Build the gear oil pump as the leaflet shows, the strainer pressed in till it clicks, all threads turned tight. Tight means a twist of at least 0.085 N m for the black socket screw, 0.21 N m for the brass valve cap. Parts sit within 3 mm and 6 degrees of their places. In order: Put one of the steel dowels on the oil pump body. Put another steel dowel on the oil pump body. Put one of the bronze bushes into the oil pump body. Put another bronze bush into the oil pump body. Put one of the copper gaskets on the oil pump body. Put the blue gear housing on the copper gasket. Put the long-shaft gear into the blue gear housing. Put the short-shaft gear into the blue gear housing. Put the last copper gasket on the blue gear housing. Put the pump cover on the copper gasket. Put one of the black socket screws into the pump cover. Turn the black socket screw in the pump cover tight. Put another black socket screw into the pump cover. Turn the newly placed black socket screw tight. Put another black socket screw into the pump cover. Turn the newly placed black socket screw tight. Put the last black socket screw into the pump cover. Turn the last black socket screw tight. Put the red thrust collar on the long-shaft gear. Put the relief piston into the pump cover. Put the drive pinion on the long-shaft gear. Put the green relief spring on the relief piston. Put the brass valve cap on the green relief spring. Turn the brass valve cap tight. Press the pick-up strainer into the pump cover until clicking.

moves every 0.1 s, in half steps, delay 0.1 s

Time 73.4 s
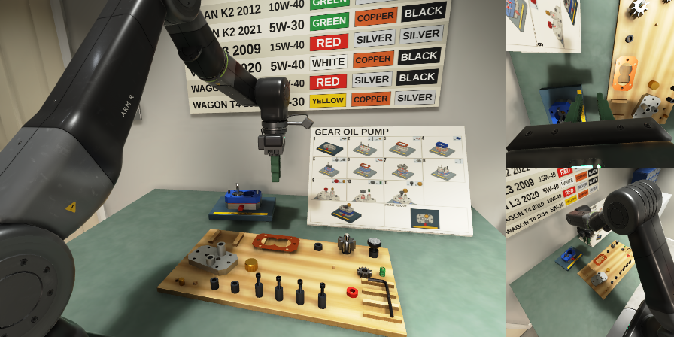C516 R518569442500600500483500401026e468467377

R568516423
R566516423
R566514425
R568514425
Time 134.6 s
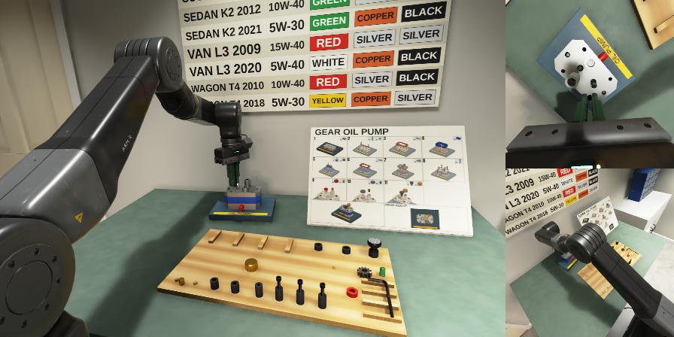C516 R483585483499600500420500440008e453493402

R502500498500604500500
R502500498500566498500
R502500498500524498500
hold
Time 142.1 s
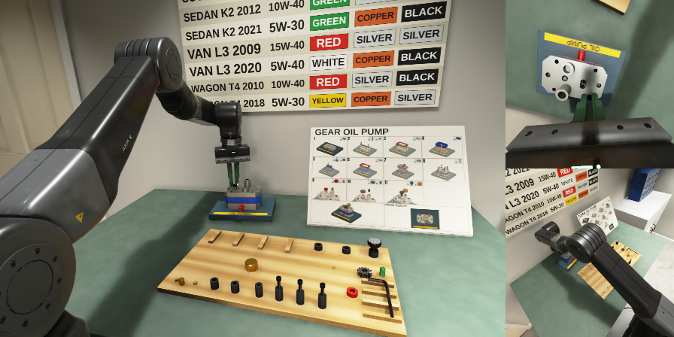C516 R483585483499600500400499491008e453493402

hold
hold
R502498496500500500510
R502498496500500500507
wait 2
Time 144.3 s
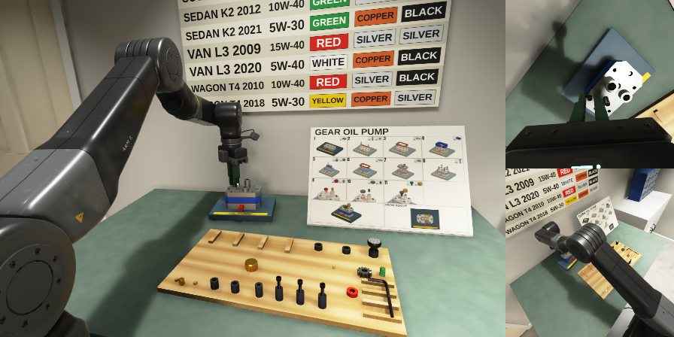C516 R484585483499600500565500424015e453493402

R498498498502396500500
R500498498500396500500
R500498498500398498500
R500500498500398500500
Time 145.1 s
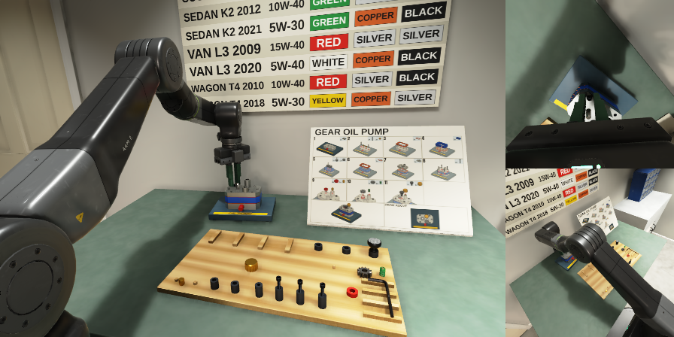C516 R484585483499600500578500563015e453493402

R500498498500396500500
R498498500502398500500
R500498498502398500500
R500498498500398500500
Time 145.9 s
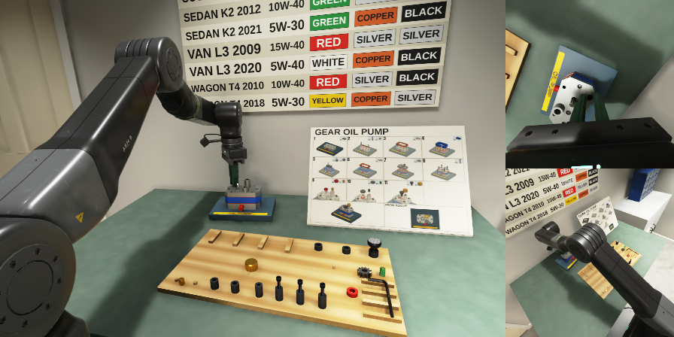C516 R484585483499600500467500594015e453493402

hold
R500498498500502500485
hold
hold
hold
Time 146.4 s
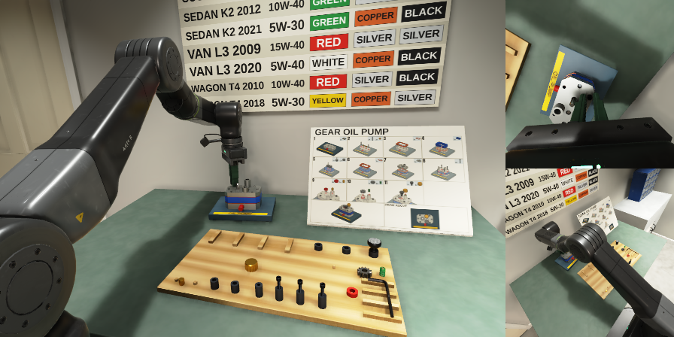C516 R484585483499600500467500594009e453493402

R500498498500522500500
R500498498500564500500
R500498498500592500500
R500498498500600500500
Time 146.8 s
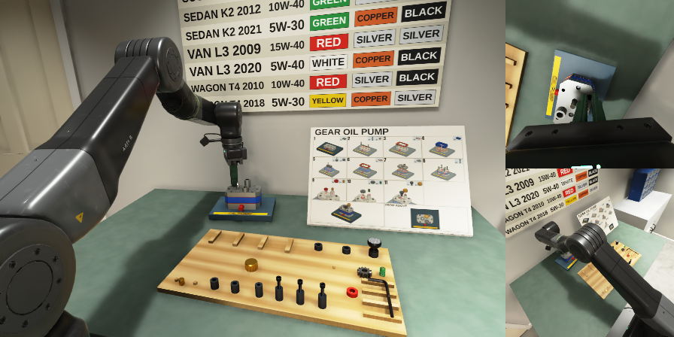C516 R484585483499600500488500599008e453493402

R500498498498602500500
R500498498498604500500
R500498498500604500500
R500498498500602500500
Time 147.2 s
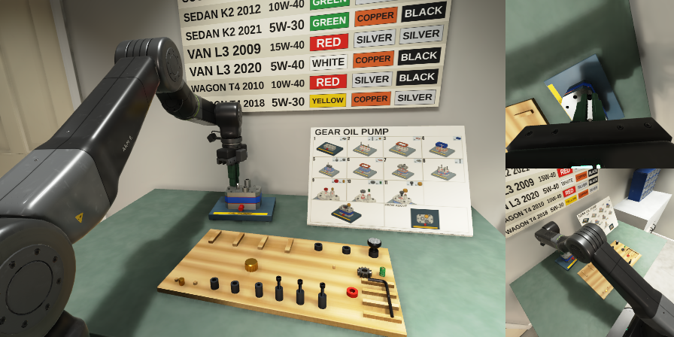C516 R484585483499600500560501580008e453493402

R500498500500602500500
R500498500500602500500
R500498500500602500500
R502498500500604500500
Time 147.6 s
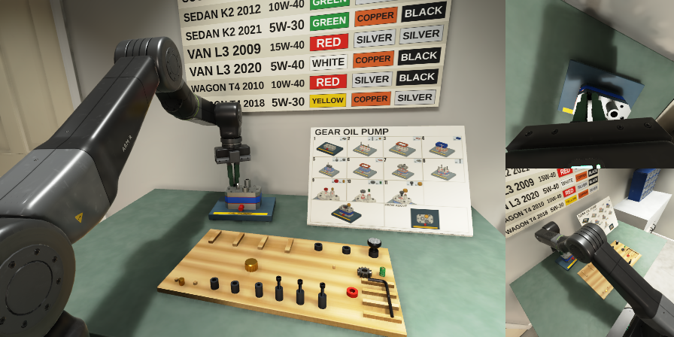C516 R483585483499600500599501516008e453493402

R502498500500604500500
R502498500500602500500
R502498500500602498500
R502498500500604498500
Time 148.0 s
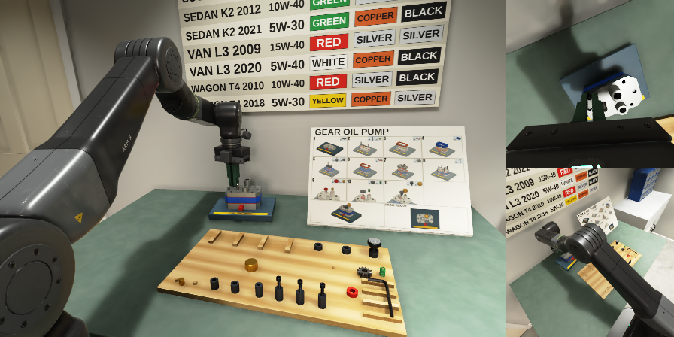C516 R483585483499600500582501442008e453493402

R502498498500604500500
R502498498500604500500
R502498498500604500500
R502498498500604498500
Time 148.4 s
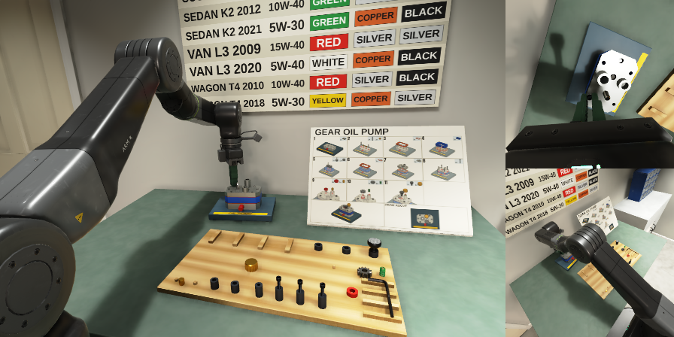C516 R483585483499600500518500402008e453493402

R500498498500580498500
R500498498500538500500
R500498498500510500500
R500498498500502500500
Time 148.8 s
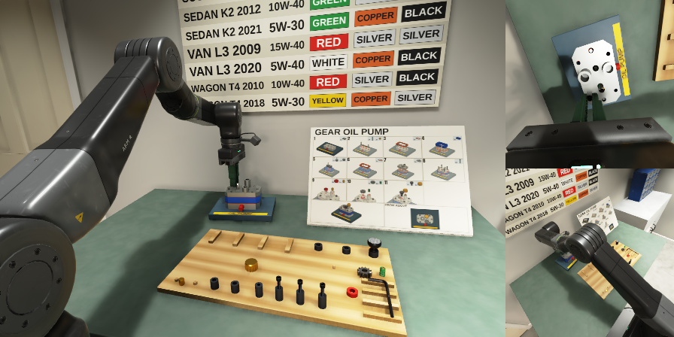C516 R484585483500600500464500407009e453493402

hold
hold
R500498498500542500500
R500498498500578500500
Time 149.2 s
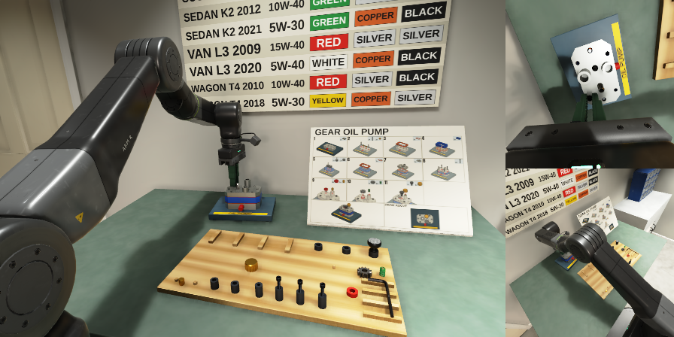C516 R484585483500600500460500408009e453493402

R500498500500558500500
R500498500500520500500
hold
hold
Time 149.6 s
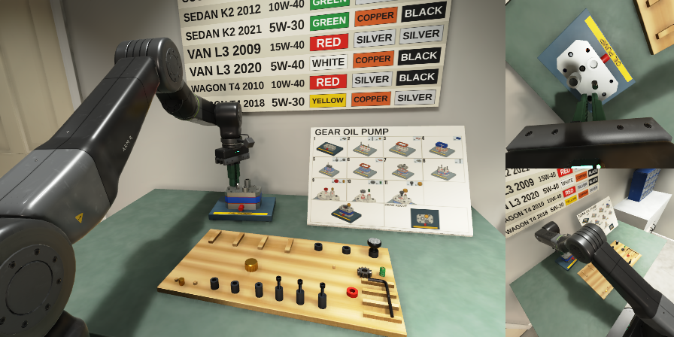C516 R484585483499600499431499427008e453493402

R500498500502500500510
R500498500502500500507
hold
hold
hold
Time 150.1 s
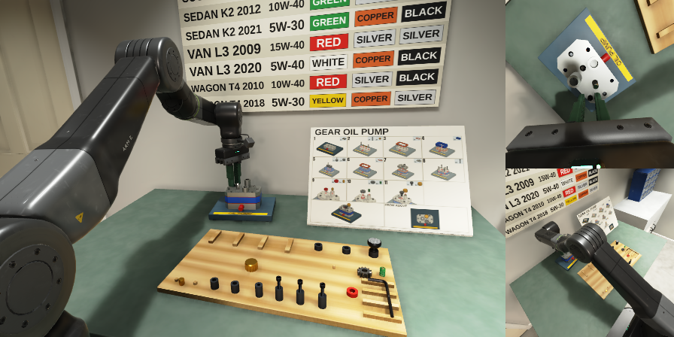C516 R484585483499600500431500428018e453493402

hold
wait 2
R500476496500500500508
R501452492
R508436467500496500500
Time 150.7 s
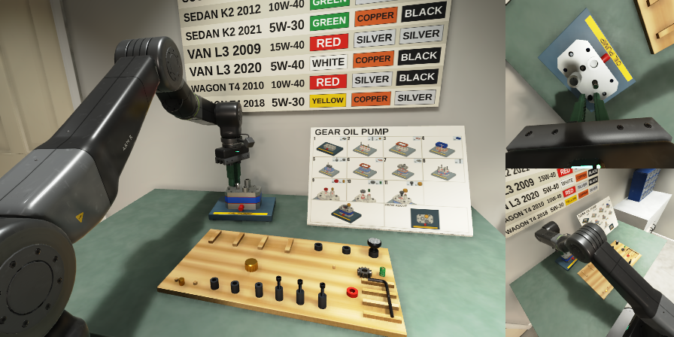C516 R484583483499600500431500428015e453492401

R515442437500492500500
R521462412500490500500
R523490396500490500500
R525504392500488500500
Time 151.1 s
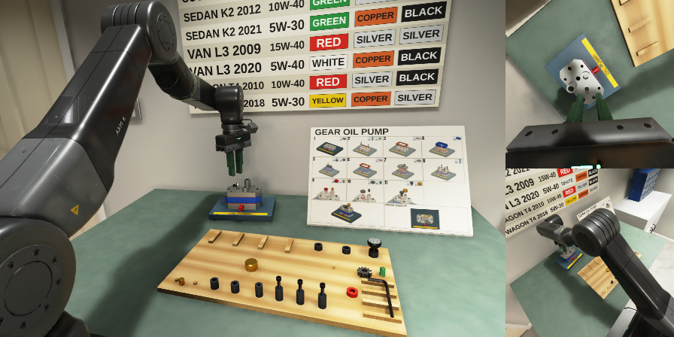C516 R487572471499600500435500424023e454478392

R526506390498488500500
R526504390498488500500
R525504392500488500500
R525504392500488500500
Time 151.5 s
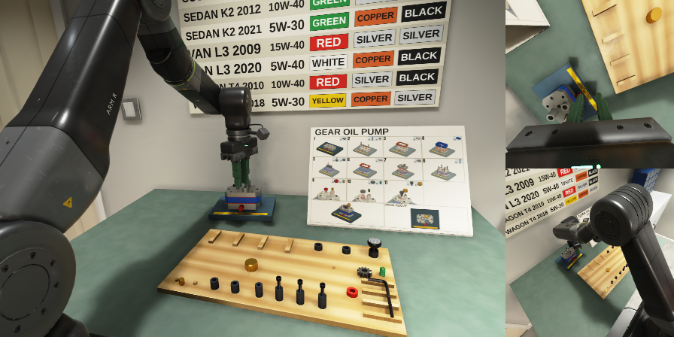C516 R492574448499600500442500419023e456464378

R526506390498488500500
R526504390498488500500
R525504392500488498500
R525504392500488498500
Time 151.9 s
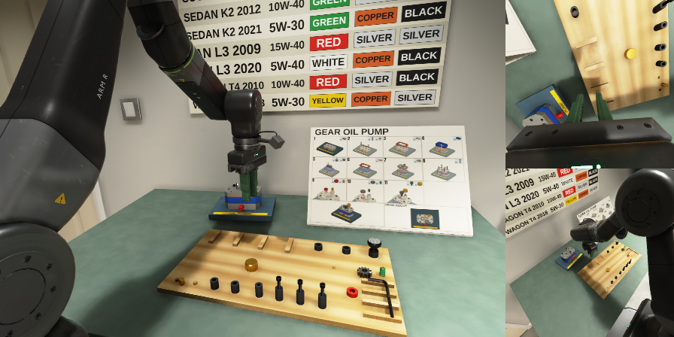C516 R498575424499600500449500414023e459455366

R525506392498488500500
R525506392498488500500
R523504392500490500500
R524504390500490500500
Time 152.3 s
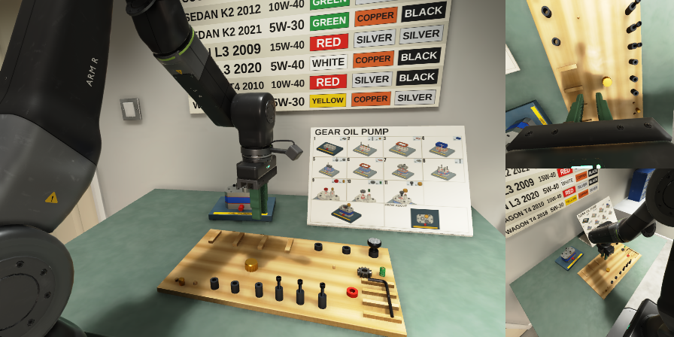C516 R504576401500600500457500410023e461450355

R526506390498488500500
R525512394498488500500
R522522402500490500500
R516544427500492498500
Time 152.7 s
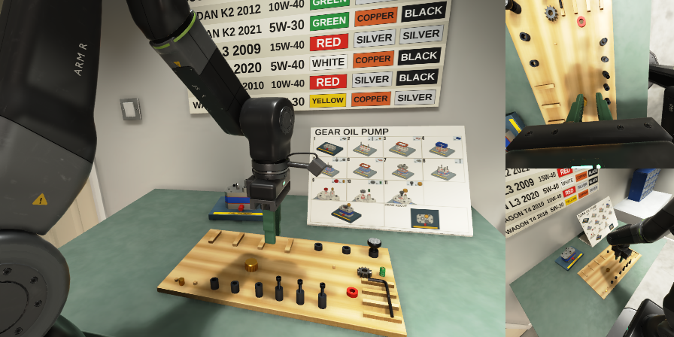C516 R509578378499600500465500406023e464446345

R508564459
R504558484498498500500
R500540496
R498518500
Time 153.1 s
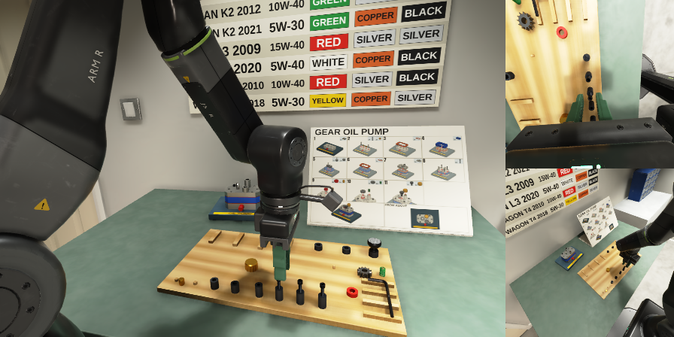C516 R512590367499600500469500405023e472450347

hold
hold
hold
hold
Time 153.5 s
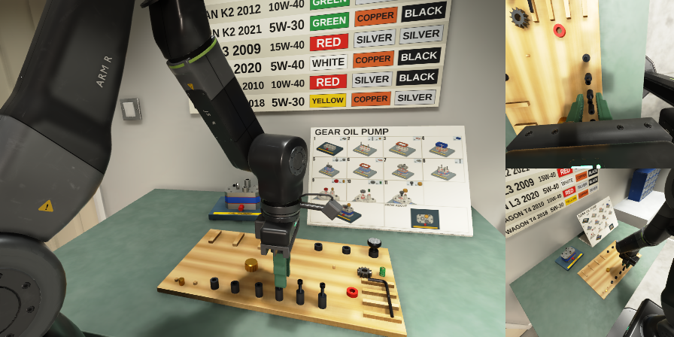C516 R512592367500600500469500405023e474451349

hold
hold
hold
R498500500
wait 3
R498498500500500498477
R498496498
hold
hold
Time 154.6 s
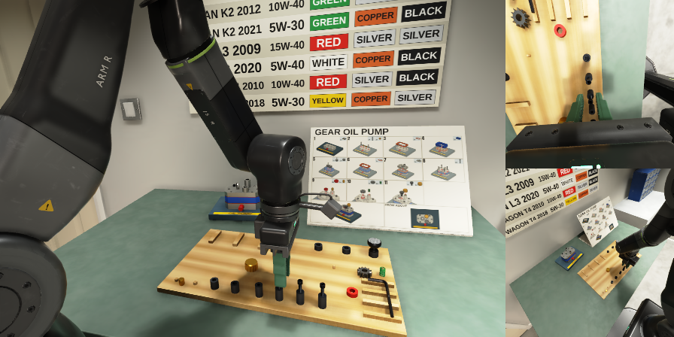C516 R512592367500600500469500405023e474451349

hold
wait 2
R498476500
R498448500
R496420504500498500500
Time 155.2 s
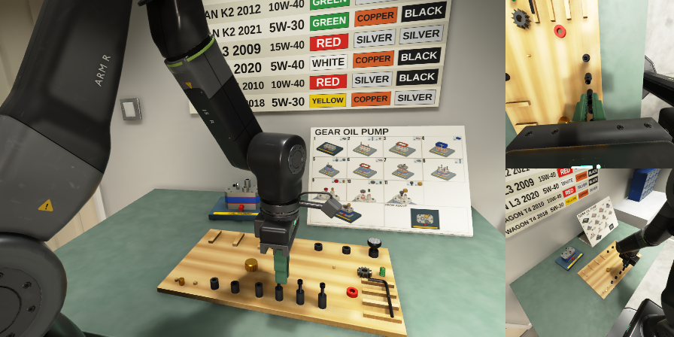C516 R512590367500600500469500405009e472450348

R497406514500496500500
R494412542500490500500
R490430571500484502500
R488458593498480502500
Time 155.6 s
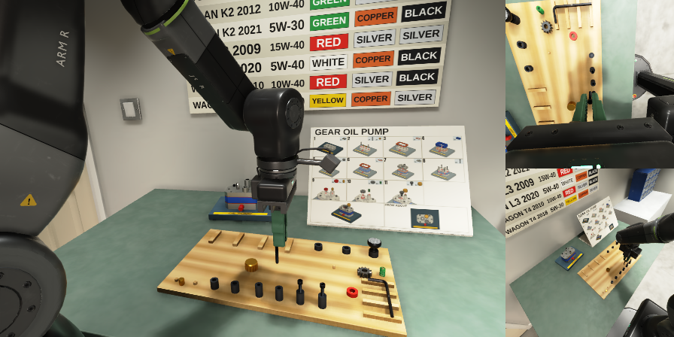C516 R511572371501600501473501404009e461443337

R487480605500478500500
R484492609500476500500
R484492609502476500500
R486494609502476500500
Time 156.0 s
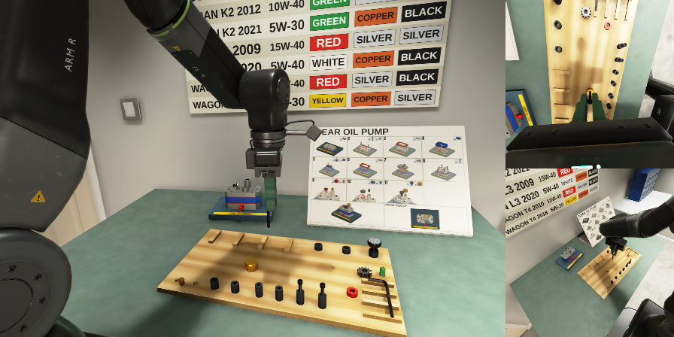C516 R509566393500600499489499401009e460445345

R487494607502476500500
R485492607500474500500
R485492607500474500500
R485492607502476500500
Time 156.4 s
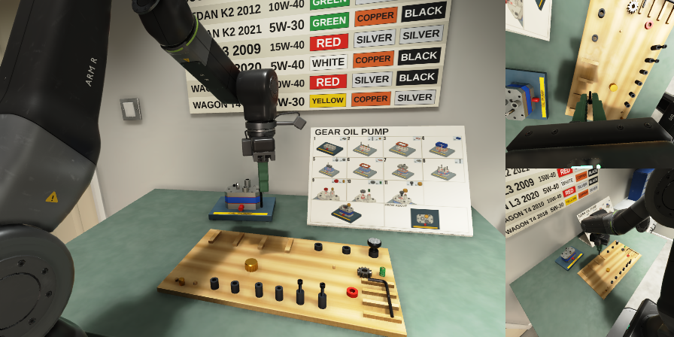C516 R506564417500600499507499400009e460451358

R487492607502476500500
R487492607502476500500
R487494607502476500500
R487494607502476500500
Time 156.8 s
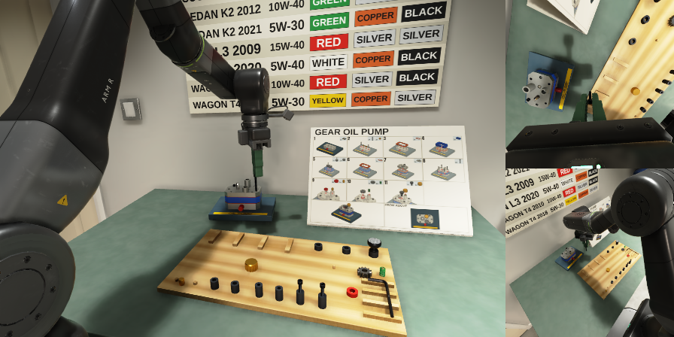C516 R503563441500600499526499403009e460460372

R485498603500476500500
R487522587500480500500
R491548567502486500500
R496552536502492500500
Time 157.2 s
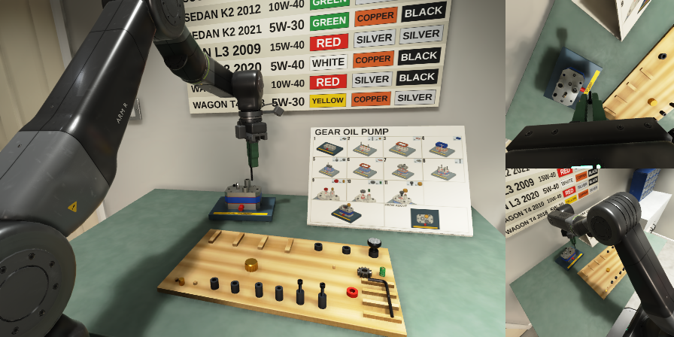C516 R500564463500600499542499409009e460473386

R499542512
R498522498
hold
hold
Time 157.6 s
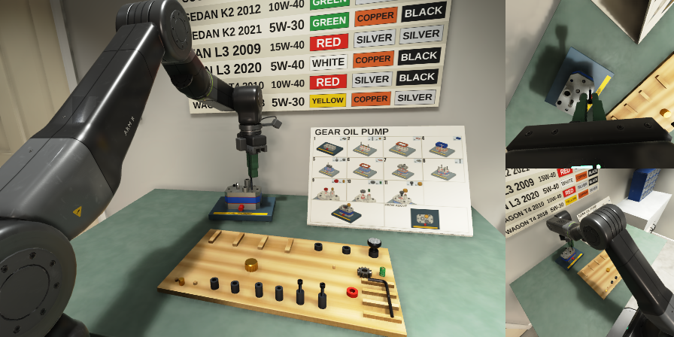C516 R500574468500600500545500411009e461480392

hold
hold
hold
R500498498
R500498496
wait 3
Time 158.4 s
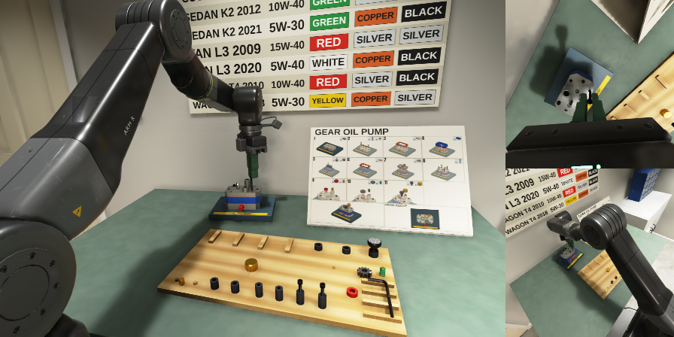C516 R500573468500600500545500411009e461480391

R500504500
R500510500
R500518498
R500522498502500500500
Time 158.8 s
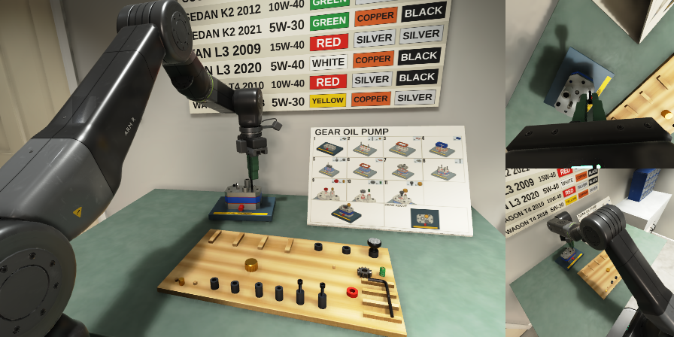C516 R500575468500600500545500411009e461480392

R500530498
R498532498
R498530498
R498524498
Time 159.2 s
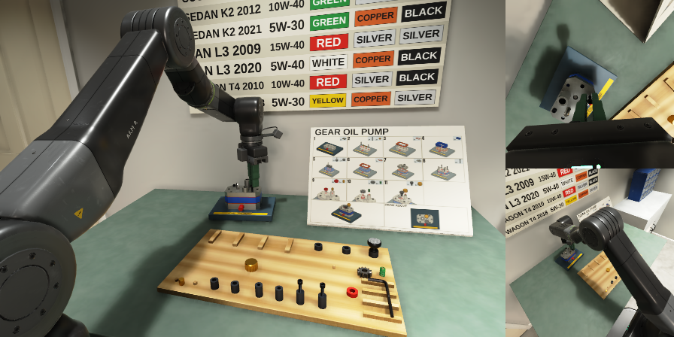C516 R500582468500600500545500411009e461482393

hold
R500502496
hold
hold
R501500494500550500500
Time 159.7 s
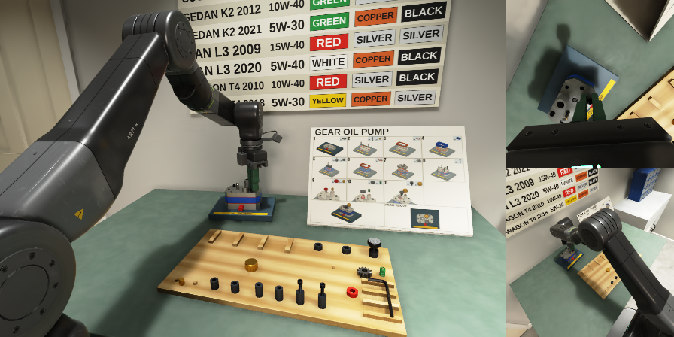C516 R500584468500600500545501411009e462484394

R503500492500600500500
R501500490500618500500
R499500490500618500500
R499500492500620500500
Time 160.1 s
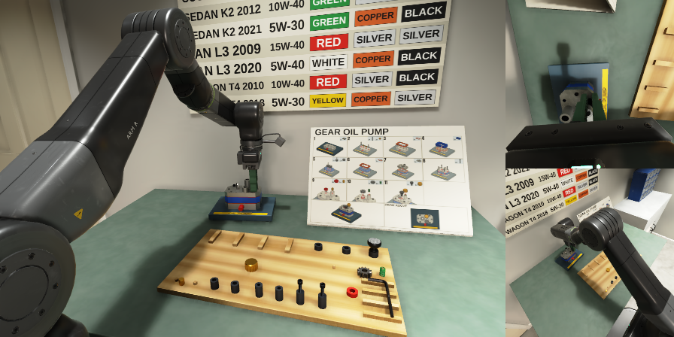C516 R500584467500600501477501403009e462483394

R497500492500620500500
R495500493500620500500
R494500495500610500500
R496500496500570500500
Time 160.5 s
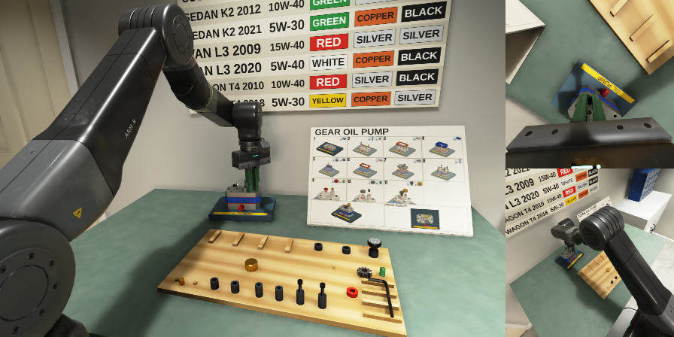C516 R499584465500600501410500457009e461482393

R500498498
hold
R502498498500500500500
R502500498500500500510
R502500498500500500506
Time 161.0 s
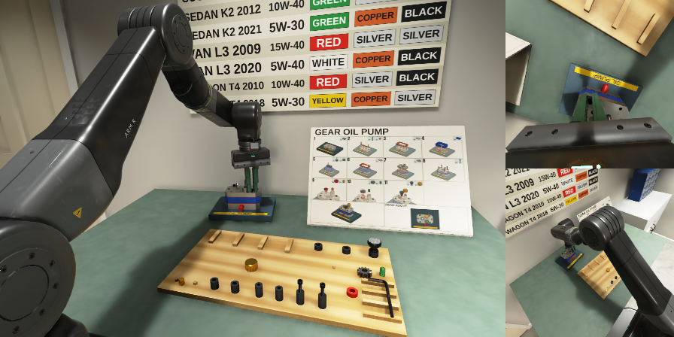C516 R499584465500600500403500476009e461481393

hold
hold
R500498500500490500500
R500496500500450500500
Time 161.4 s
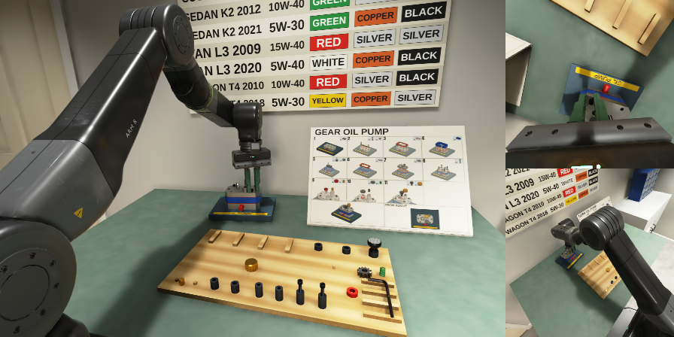C516 R499585465500600500403500476015e461482393

R504498500500406500500
R504500502500384500500
R504500504500380500500
R502500504500380500500
